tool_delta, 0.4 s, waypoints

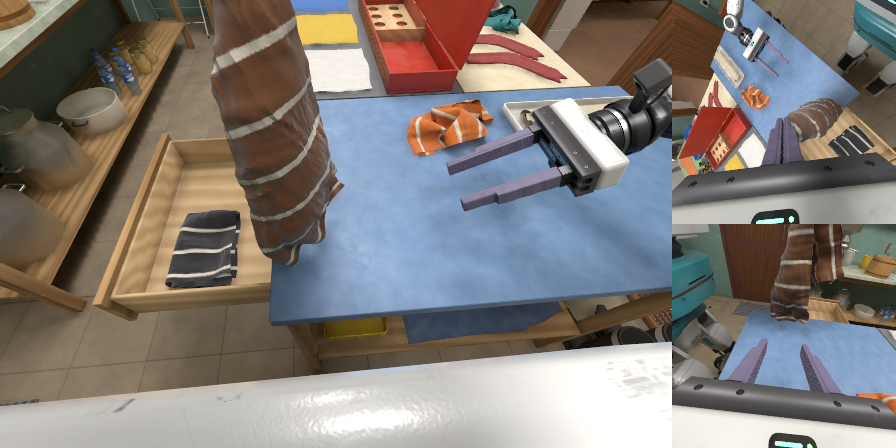R 193 315 288, -88 47 -5, -6 0 100, 62. L -64 21 277, 43 87 25, -46 45 -76, 1. Base. Head -5 56. Camera 1249, 0 83 56, 100 0 0

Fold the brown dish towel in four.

R511494497499503500500 L499503497500500523499 B500500500
